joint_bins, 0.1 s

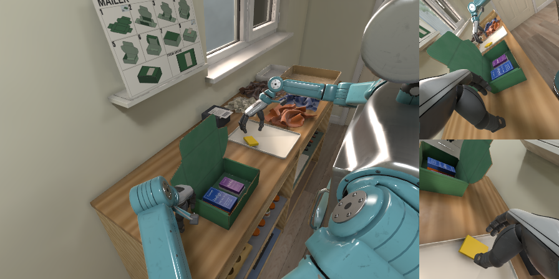R joints 43 56 -33 82 89 -64 -36, 523 -350 82, -6 9 -99, 72 69 2, 55, tips 15 12 124, 21 82 125, 4 82 125. L joints 37 45 -24 111 76 -83 -30, 449 211 129, -1 0 -100, -37 93 0, 65, tips 15 -6 124, 21 -87 126, 4 -87 126. Torso joints 306. Base. Camera 130 499 686, 49 -65 -58, -82 -57 -6

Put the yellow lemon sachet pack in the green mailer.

131 122 127 115 130 123 113 145 128 128 128 128 128 128 128 128 128 128 128 128 128 128 128 128 174 128 128 128 128 128 128 128 128 128 128 128 128 128
